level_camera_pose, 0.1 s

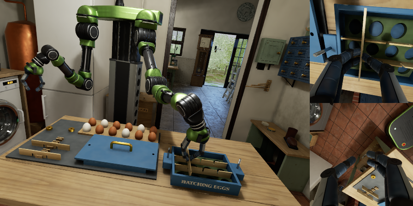R -685 321 980, -11 99 -8, 78 14 62, 25, tips 0 -22 145, 12 20 146, -12 20 146. L 196 425 610, -11 99 7, 99 11 -9, 0, tips 0 8 145, 12 -8 146, -12 -8 146. Base. Camera 501, 4 32 95, 99 -12 0
R329580495489599492578514562025t500500500i500500500m500500500 L549606403489599507599511491000t500500500i500500500m500500500 B500500500

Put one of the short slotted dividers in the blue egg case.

R329580495489599491578514562025 L549607403t500486494i500513494m500514494
